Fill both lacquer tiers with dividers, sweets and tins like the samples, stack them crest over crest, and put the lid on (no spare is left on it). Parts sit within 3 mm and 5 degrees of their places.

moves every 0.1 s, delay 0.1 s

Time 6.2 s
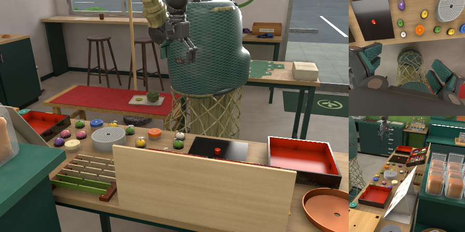C524 R501571540500600500421500562112e448456631

hold
R498502498500498500500
R495505495500495500460
R489510488500490500460
R482515481500484500460
R475521473500479500460e472526474
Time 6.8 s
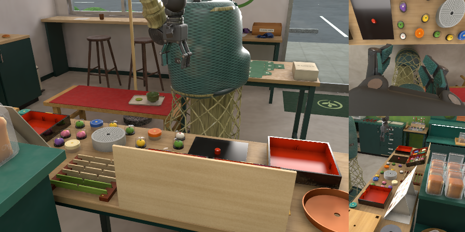C524 R498574537500600500415500553064e446458629

R469527466500476500460e467533470
R466530463500475500500e467538468
R465531462500475500500e469540470
R465531461499474500500e471541472
R465531461499474500500e474542473
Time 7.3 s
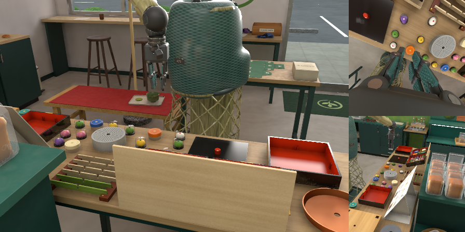C524 R481589518501600501401501510022e429476613

R464531461499474501500e476543475
R464531461499474501500e479544476
R465531462499475500500e482544477
R465531461499475500500e485545478
R465531461499474500500e488546479
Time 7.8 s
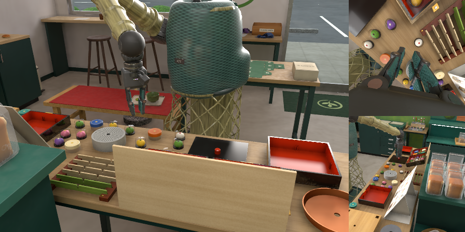C524 R462606497501600501407501463022e416500599

R465531461499474501500e491547479
R465530461499474501500
R465530461499474500500
R465530460499474500500
R465530461499474501500e508550478
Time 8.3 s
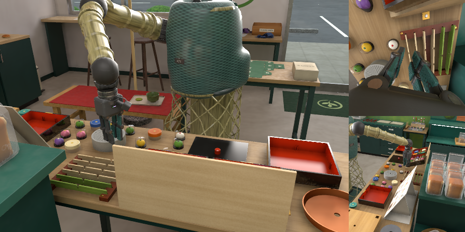C524 R440624474501600501439502421022e413531585

R468528464499476501500e512547480
R472524468498478500500e513543482
R480517476498483501500
R487510485499489501500
R494504492499494501500
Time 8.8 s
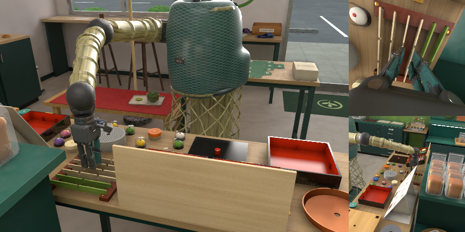C524 R427635460501600501468501405022e418550577

R498501496
hold
R500499499
hold
R500499500500499500500
hold
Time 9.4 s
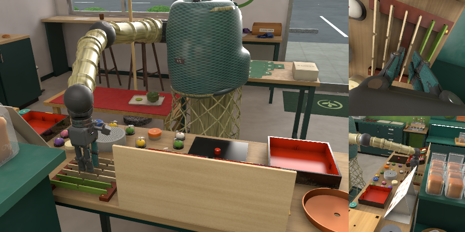C524 R426636459500600500471500404022e421553576

hold
hold
R499502499
R498505499
R497509499
R497511499500499500500
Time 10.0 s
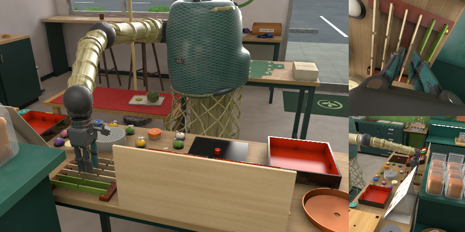C524 R426637458500600500472500404022e421554576

R499513499
R500514500
R500511500
R500507500499500500478
hold
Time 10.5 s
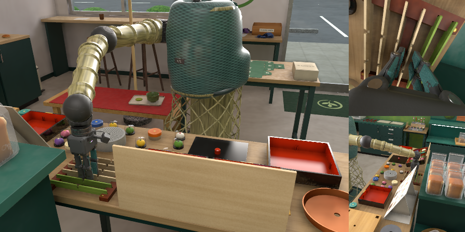C524 R425644458500600500473501404022e422558575

hold
hold
R500498500
R500492500
R499485501
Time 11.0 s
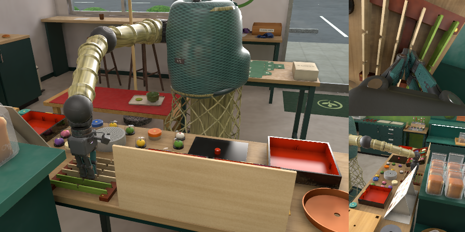C524 R425644458500600500473500404003e421558575

R497476507e488483508
R496472516500499500500e478476514
R492476529500498500500
R487484540501498500500
R484491551501498499500
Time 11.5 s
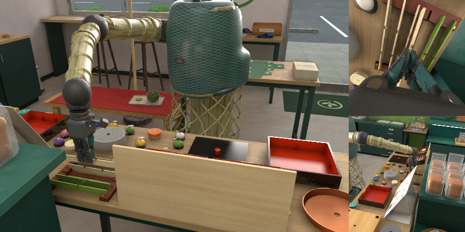C524 R422632467499600499475499403003e412547581

R482496558501498499500e453472544
R481497561501497499500e454476548
R481497562501497499500e459478548
R480497561501498499500e463480548
R479498560502498499500e467483548
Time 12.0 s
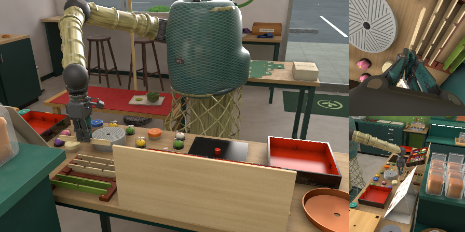C524 R412630501500600498480498402003e385529610

R474498556502497499500e469487548
R468498552501497500500e472491547
R462497546501498500500e474495546
R457498542501498500500e476499544
R451498537501497500500e478502542
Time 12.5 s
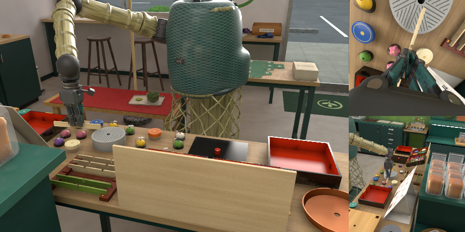C524 R396628525500600499484499401003e373524631

R447498534501497500500e480504541
R445497532501498500500e483505539
R445497531501498500500e485506537
R446498530500497500500e487506535
R447498529500497500500e489505533
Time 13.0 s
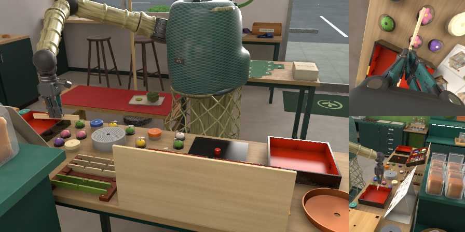C524 R367627543501600500489500401003e362526653

R455502525500498501500e491507526
R465505520500498501500e493508518
R477507513e495508511
R488506507
R495504502
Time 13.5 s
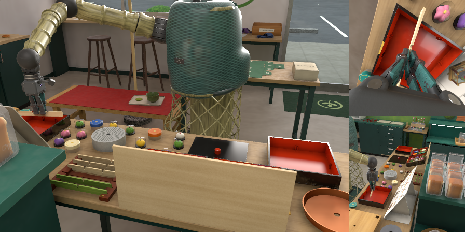C524 R348629554501600499492500400003e358530667

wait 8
R501499500
hold
hold
hold
R498501501
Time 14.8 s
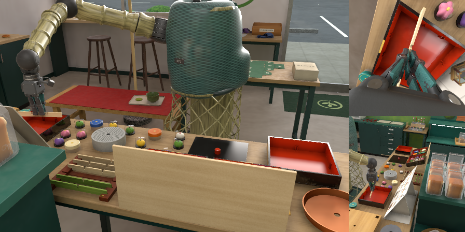C524 R347630554500600499492499400003e357531667

R495502501501499500500
R494506501
R496509500
R498512500500502500500
R500512500500505501500
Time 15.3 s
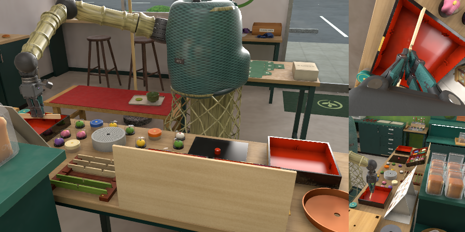C524 R344633555500600500493500400003e357532666

R501509500499510501500
R501504500499514500500e499503500
R500502500500512500500
R500503500500508500500
R501506500
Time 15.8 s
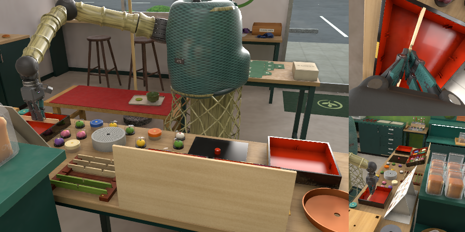C524 R344637555500600500474500403003e357534665

R501510500
R501514500
R500515500
R500512500
R501507500
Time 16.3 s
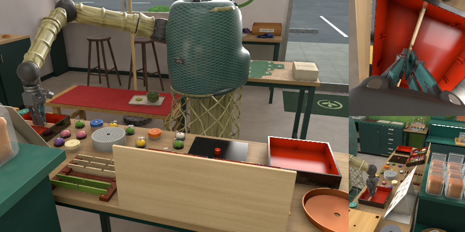C524 R344643555500600500472500404003e357536664

R501502500
hold
hold
R500500500500500500512
hold
hold
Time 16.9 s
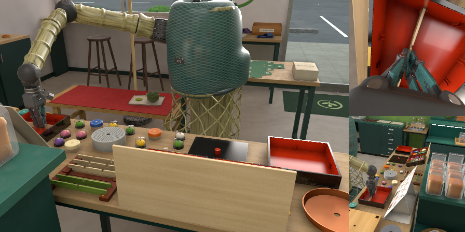C524 R344644555500600500472500404006e357536663

hold
R501495499
R501488499
R502478498e501492503
R505469496e502489503
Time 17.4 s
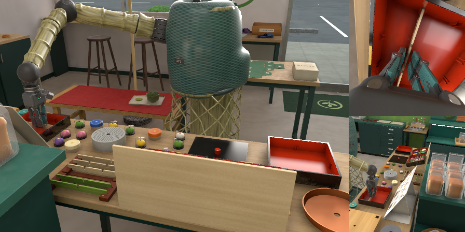C524 R344642555500600500472500404018e357535664

R512469488501500500504e505487495
R520476479e507489485
R529487468
R537496460
R542502455e515499456
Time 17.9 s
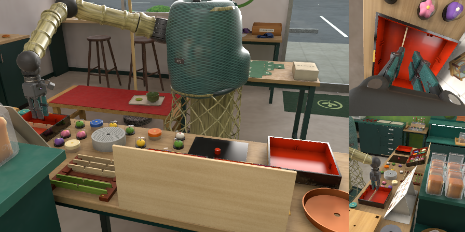C524 R352629546500600500472500404022e360529658

R544504453e516504454
R544505453e519503453
R544505453e522502453
R545505453e523505455
R545504452e525507455
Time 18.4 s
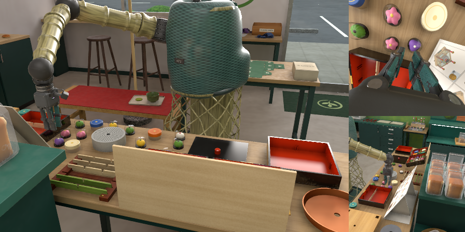C524 R375632521500600501472501404022e370530632

R544504453e527509455
R544504453e530510455
R544504453499499500500e532511456
R544504452e535512457
R544504453e537515457
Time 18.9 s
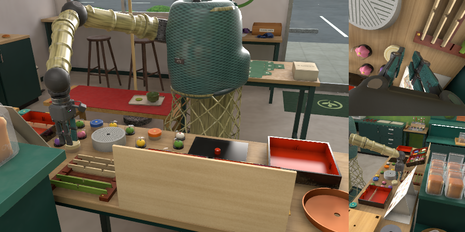C524 R399634496501600501473501404022e386535607

R545505453e540517459
R542504455499500501500e541518461
R537504460e539518466
R528503469
R518502481
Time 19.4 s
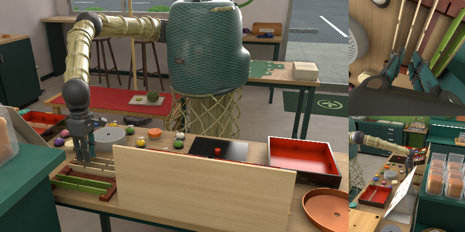C524 R422636471500600501473501404022e407545585

R508500490
R503500496
hold
hold
hold
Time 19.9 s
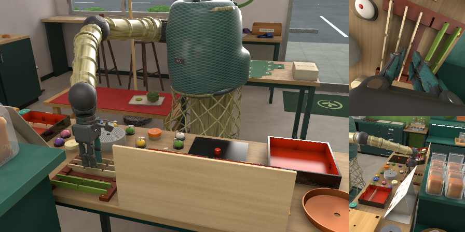C524 R427637466500600500473500404022e414548581

hold
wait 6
R500504501
R500508501
R500513500
R500516499500501500500
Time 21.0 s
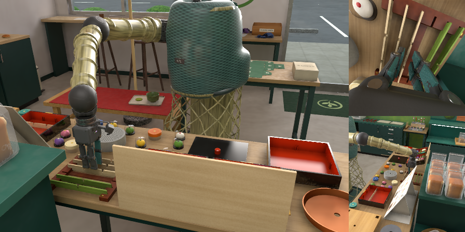C524 R427639466500600500473500404022e413548581

R501513500
R500508500500500500478
R500504501
hold
hold
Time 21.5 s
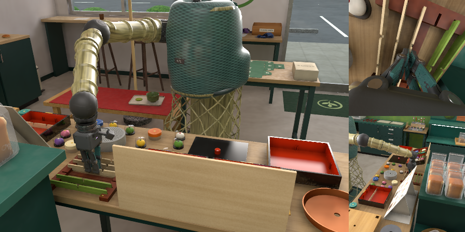C524 R427644466500600500472500404003e414551580

R500499500
R500493500
R500484501e497492504
R497475508e489484510
R492472516
R485476528500498500500
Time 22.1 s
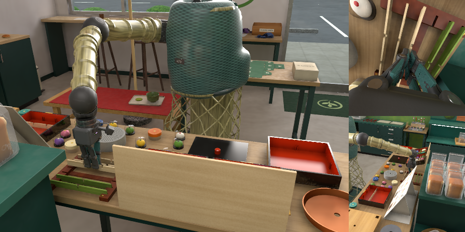C524 R427639467500600500472500404003e412548582

R480484539500497499500
R475491549500497499500e458477539
R471495556501497499500e456480545
R470497559501497500500e458481548
R469497559501497500500e462482549
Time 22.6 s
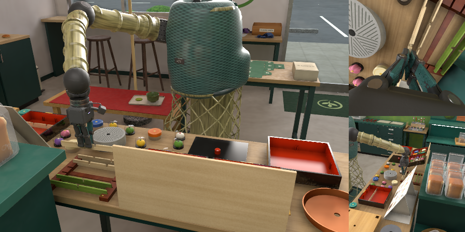C524 R415631489500600499477499403003e393533600

R468498556501497499500e465486549
R464497551501497499500e469490547
R458498545501497500500e472495544
R453497538501497500500e475499541
R448497531501497500500e478503537
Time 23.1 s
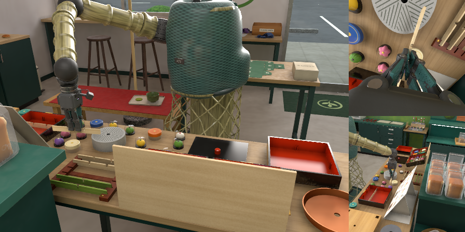C524 R397629517500600499482499402003e375526626

R443498526501497500500e482505532
R439498522501497500500e484508528
R438497518500497500500e486509525
R439497517500497501500e488510521
R441499517500497501500e490510517
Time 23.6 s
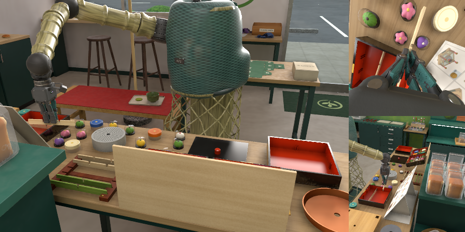C524 R366628530501600500488500401003e365529644

R449502514500497501500e492511513
R459505512e493512509
R474506507500499501500e496508504
R485505504500499501500
R494504502
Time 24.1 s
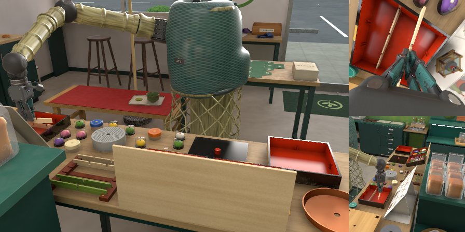C524 R341629538501600500492500400003e361535650

hold
hold
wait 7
R501499499
hold
hold
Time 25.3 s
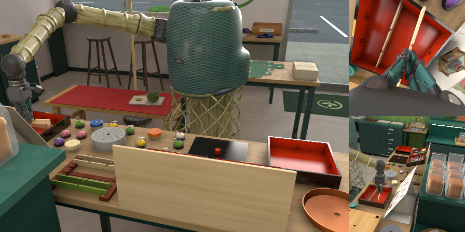C524 R339630538500600500493500400003e360536650

R500500500
R500501500
R500505500
R501509500
R500512500500502500500
R500512500500505500500
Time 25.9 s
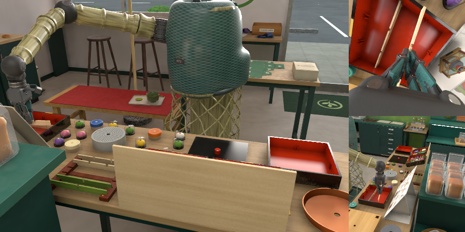C524 R339633538500600500493500400003e360536650

R500509500500510500500
R501505500500515500500
R501502499500512500500
R501502499500507500500e500502500
R501506500
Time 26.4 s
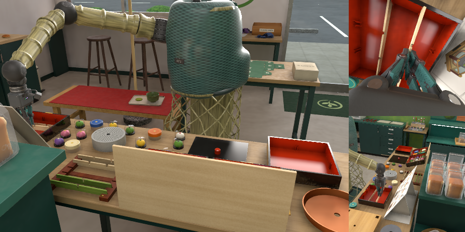C524 R339637538500600500475500403003e361537648

R501511501
R501514500
R501515499
R500512499
R500507500
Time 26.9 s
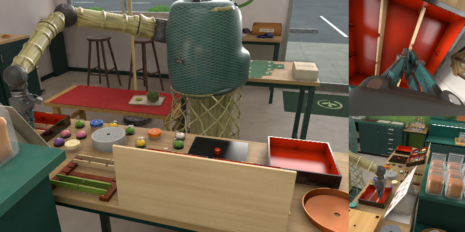C524 R339643538500600500472500404003e361541647

R500503500
hold
hold
R500500500
hold
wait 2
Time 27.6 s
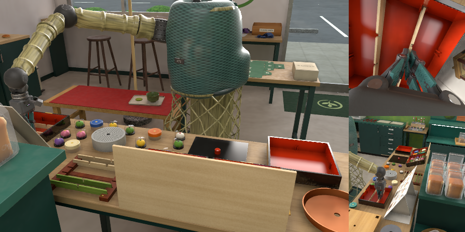C524 R339644538500600500472500404003e361541647

R500500500500500500512
hold
hold
hold
R501497500
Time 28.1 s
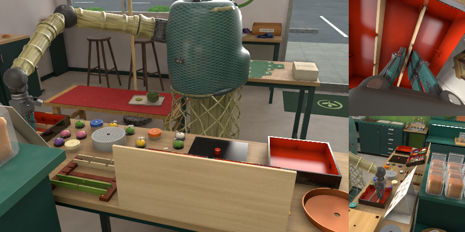C524 R339644538500600500472500404018e361541647

R501491500
R502483503
R504474510
R507470520
R510472532e494481537
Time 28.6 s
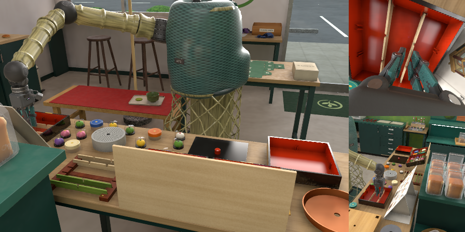C524 R340636541500600500473500404018e360536650

R513477543e492483548
R515481553e493484555
R517482558e495485560
R519482559e497488562
R519481559e499492562
